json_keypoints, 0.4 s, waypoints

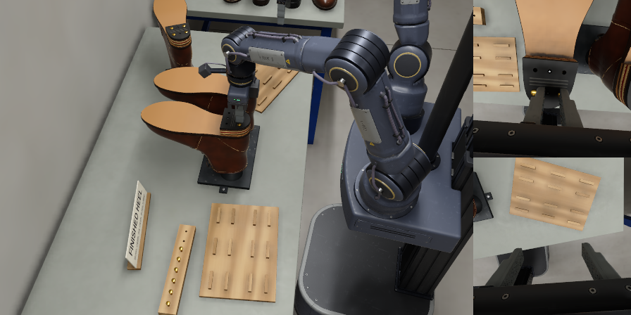R 440 -323 293, 0 1 -100, 1 -100 -1, 82. L 461 93 255, 1 -1 -100, 12 -99 1, 20. Base. Camera 211 971 1189, 18 -61 -77, -96 -27 -1
{"right": {"points": [440.0, -324.2, 412.7, 440.1, -272.3, 293.0, 440.7, -374.4, 292.3]}, "left": {"points": [459.5, 93.6, 375.3, 463.3, 72.7, 255.5, 458.4, 112.3, 255.1]}, "base": [0.0, 0.0, 0.000]}

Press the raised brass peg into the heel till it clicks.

{"right": {"points": [440.9, -324.0, 412.5, 440.7, -272.2, 292.8, 441.5, -374.3, 292.2]}, "left": {"points": [468.4, 125.4, 397.4, 471.3, 105.8, 277.4, 466.3, 145.3, 277.5]}, "base": [0.1, -0.1, 0.000]}
